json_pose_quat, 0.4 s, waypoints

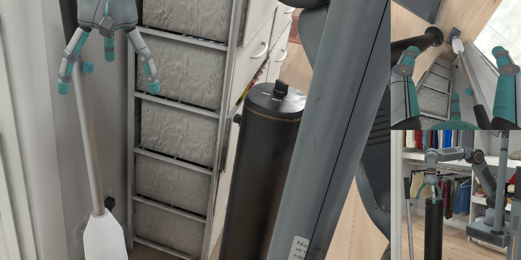R 207 524 977, 0 0 -100, 0 100 0, 142, tips 0 -82 147, 71 41 147, -71 41 147. Camera -380 174 1313, 80 26 -54, 36 -93 8
{"arm": {"position": [0.207, 0.524, 0.977], "rotation": [0.000, 0.000, 1.000, -0.001], "gripper": 0.142, "thumb": [0.000, -0.082, 0.147], "index": [0.071, 0.041, 0.147], "middle": [-0.071, 0.041, 0.147]}}

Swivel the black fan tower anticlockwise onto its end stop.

{"arm": {"position": [0.217, 0.512, 0.982], "rotation": [0.000, 0.032, 0.999, -0.001]}}
